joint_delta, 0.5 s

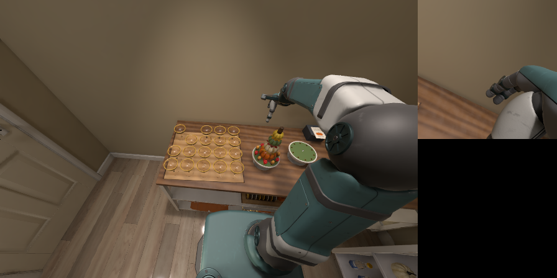R joints 9 6 109 25 7, 590 -66 405, 5 7 -100, 97 -26 4, 92, tips 15 -7 124, 21 100 125, 4 100 126. Torso joints 671. Base. Camera 16 181 858, 63 6 -77, 10 -100 0

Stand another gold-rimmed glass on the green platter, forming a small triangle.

R366552464480553500t500500500m500501500
